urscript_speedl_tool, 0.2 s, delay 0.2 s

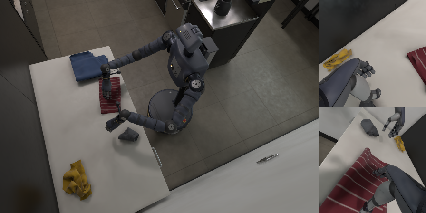R -260 1438 770, 0 100 -1, 8 -1 -100, 96, tips 15 -11 123, 21 103 125, 4 105 125, -12 106 121, -28 104 102. L -193 1368 463, 3 99 13, 91 -8 40, 44, tips 15 -17 124, 21 -77 125, 4 -76 125, -13 -77 122, -28 -79 109. Base. Camera 2252, 10 90 42, 99 -11 0

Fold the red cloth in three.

speedl(in_tool([-0.001, -0.001, 0.012, 0.00, 0.00, 0.00]), a=5) # right
rq_move(0) # right
set_thumb([0.000, 0.000, 0.000]) # right
set_index([0.000, 0.000, 0.000]) # right
set_middle([0.000, 0.000, 0.000]) # right
set_ring([0.000, 0.000, 0.000]) # right
set_little([0.000, 0.000, 0.000]) # right
speedl(in_tool([0.000, 0.000, 0.000, 0.00, 0.00, 0.00]), a=5) # left
rq_move(137) # left
set_thumb([0.000, 0.000, 0.000]) # left
set_index([0.000, 0.000, 0.000]) # left
set_middle([0.000, 0.000, 0.000]) # left
set_ring([0.000, 0.000, 0.000]) # left
set_little([0.000, 0.000, 0.000]) # left
set_base([0.000, 0.000, 0.00])
